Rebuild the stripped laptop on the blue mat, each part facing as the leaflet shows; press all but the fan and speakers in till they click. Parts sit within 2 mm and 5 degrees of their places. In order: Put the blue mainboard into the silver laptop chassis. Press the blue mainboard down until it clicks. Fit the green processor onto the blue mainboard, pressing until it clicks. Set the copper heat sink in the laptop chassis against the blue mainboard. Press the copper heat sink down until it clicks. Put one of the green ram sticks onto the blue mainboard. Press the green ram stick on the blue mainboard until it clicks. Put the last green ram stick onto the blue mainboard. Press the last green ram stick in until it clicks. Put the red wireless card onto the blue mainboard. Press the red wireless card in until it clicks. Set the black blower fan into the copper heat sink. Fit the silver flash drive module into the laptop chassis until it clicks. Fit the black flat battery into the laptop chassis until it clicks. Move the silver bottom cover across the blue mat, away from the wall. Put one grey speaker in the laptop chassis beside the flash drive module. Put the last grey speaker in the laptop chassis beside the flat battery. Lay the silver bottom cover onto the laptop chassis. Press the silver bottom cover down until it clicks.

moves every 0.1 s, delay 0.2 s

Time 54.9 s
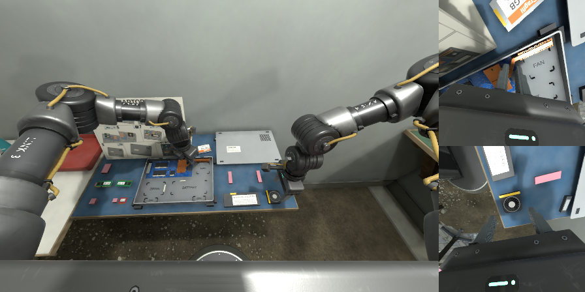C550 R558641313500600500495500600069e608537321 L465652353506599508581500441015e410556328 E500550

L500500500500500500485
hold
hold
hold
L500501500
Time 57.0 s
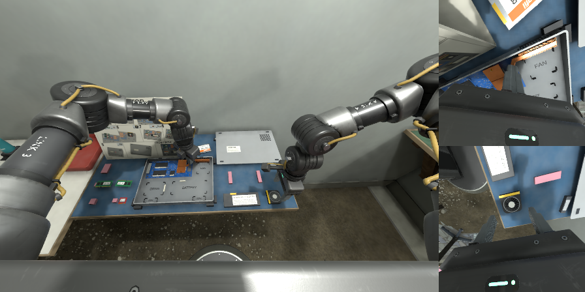C550 R558641313500600500495500600069e608537320 L465653352500600500581500442000e416556329 E500550

L479481493500495500500
L466490488500492500524
L451497483500489500500
L442499480500487500513e445496479
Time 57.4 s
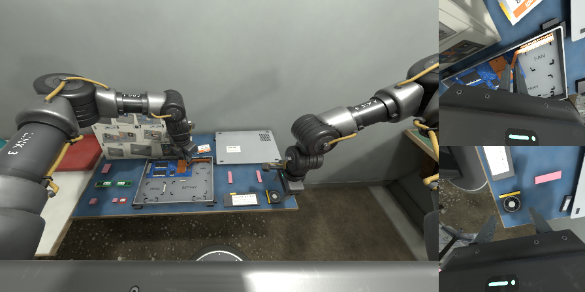C550 R558641313500600500495500600069e608537321 L461645351500600501583501444011e411551328 E500550

L438500478499486500500e444496474
L438500478499485500514e444497470
L439500478500485500500
L438500478500485500513
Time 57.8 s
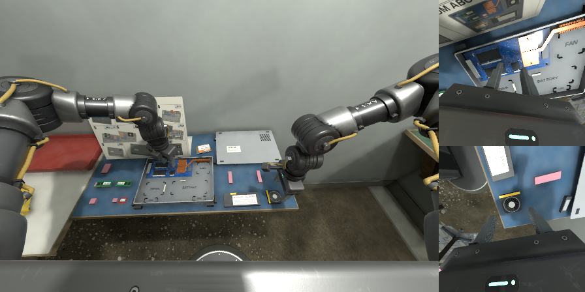C550 R558641313500600500495500600069e608537321 L441644344500600501591500459037e391550320 E500550

L438500478500485500500
L438500478500485500511
L444500479500487500500
L451501482499489500503
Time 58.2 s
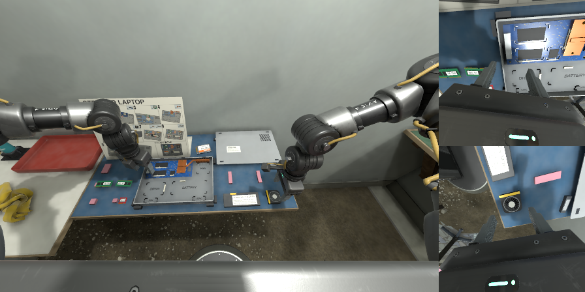C550 R558641313500600500495500600069e608537321 L416644335500600501598500479064e370550304 E500550

L464505488499491501500e481501475
L477510493500494501500e490501486
L490513497
L496512498
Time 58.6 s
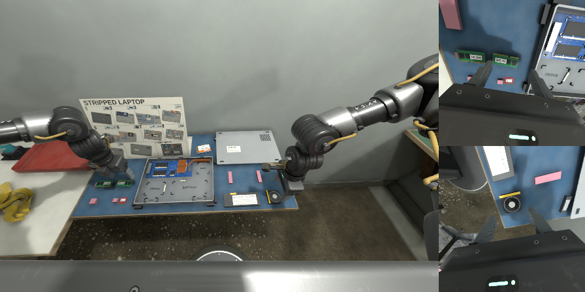C550 R558641313500600500495500600069e608537321 L396645328500600500600500495078e357551289 E500550

L500508500
hold
hold
L500500499
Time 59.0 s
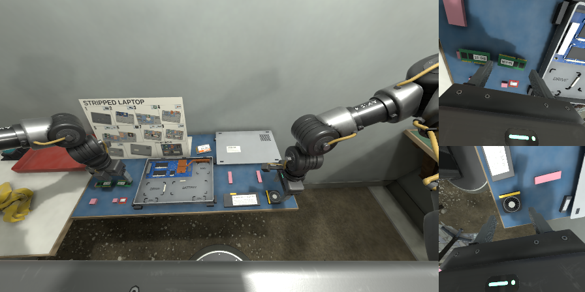C550 R558641313500600500495500600069e608537321 L394650327500600501600500497078e356552288 E500550

hold
hold
L500502500
L500506500
L500511500
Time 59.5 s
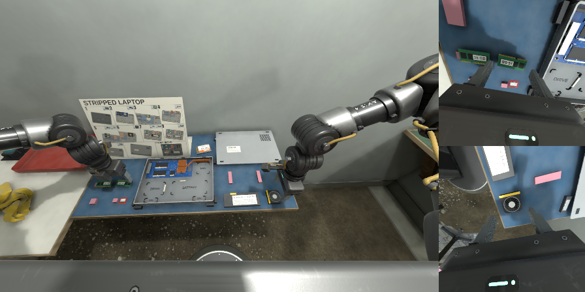C550 R558641313500600500495500600069e608537321 L394650327500600501600500497078e356552288 E500550

L500513501499500499500
L500514501
L500512500
L500509500
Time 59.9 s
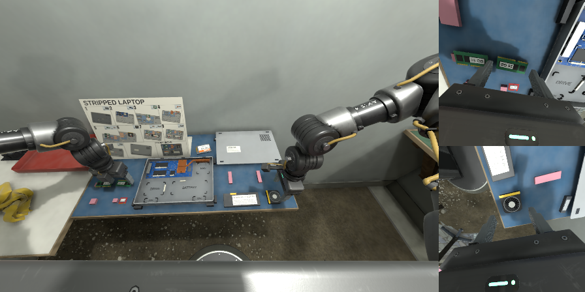C550 R558641313500600500495500600069e608537321 L394654327500600500600500497078e357554289 E500550

L500505500
hold
hold
L501500500500500500484
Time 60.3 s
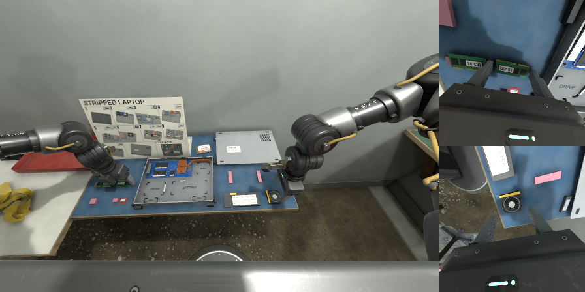C550 R558641313500600500495500600069e608537321 L393657327500600500600500497078e357556290 E500550

hold
hold
hold
hold
hold
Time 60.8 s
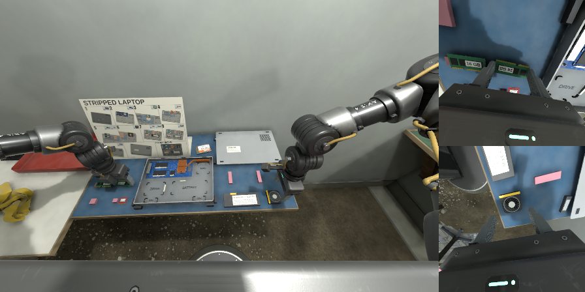C550 R558641313500600500495500600069e608537321 L394658327500600500600500497067e357557290 E500550

L500499500500500500494
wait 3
L500492500
L500483500
L501473500500497500500
L503469501500492500500
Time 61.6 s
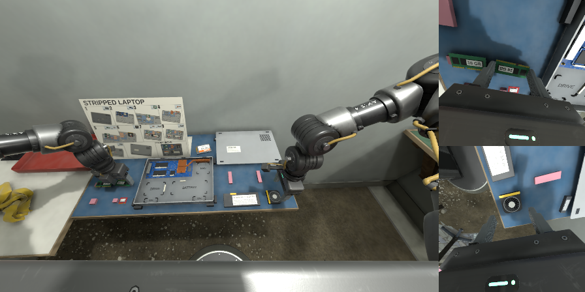C550 R558641313500600500495500600069e608537321 L394655327500600500600500497067e357556289 E500550

L508475505500481500500
L512486508500470500500
Re499500500 L517496511499458500500e512498517
L519499513499451500500e514500521
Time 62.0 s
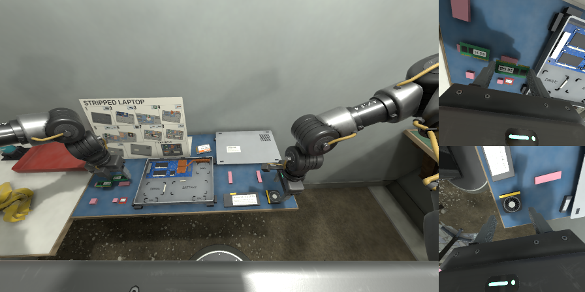C550 R558641313500600500495500600069e608537321 L396645328501600500599499514067e356551289 E500550

L521500514499448501500e516501520
L521500513500448501500e515504518
L521500513500447500500e515505519
L521500514500447500500e516500519
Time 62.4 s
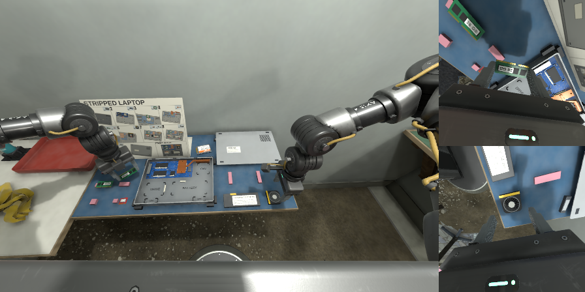C550 R558642313500600500495500600069e608537321 L403645333500600499569500572067e361552295 E500550

L521500514500447500500e518495519
L521500514500447500500e517499517
L522499514500447500500e517503516
L521501513500447500500e518501517
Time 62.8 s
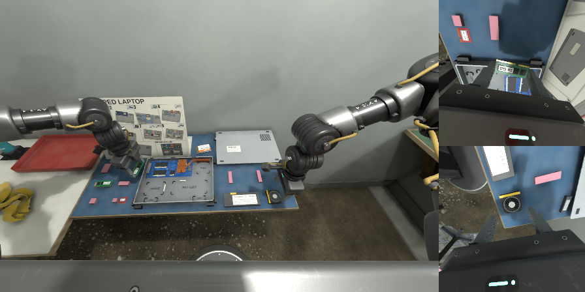C550 R558641313500600500495500600069e608537321 L411645339500600500504500600067e368551303 E500550

L521499513500447500500e519495517
L520499513500447500500e518498517
L521500513500447500500e518504514
Re499500500 L520500513500448500500e520500514
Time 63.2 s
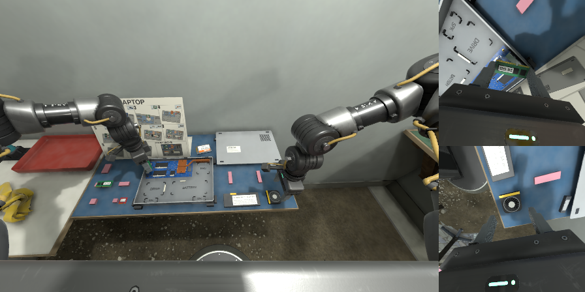C550 R558641313500600500495500600069e608537321 L420645344500600500436500577067e375551309 E500550

L519500513500452500500e519498514
L517501511500458500500e517500512
L512509507500470500500
L507516504501481500500
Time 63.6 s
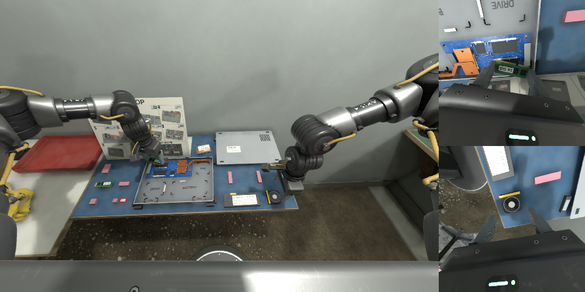C550 R558641313500600500495500600069e608537321 L427645349500600500402500520067e383551315 E500550

L502519502
L500516500500497500500
L500509500
hold
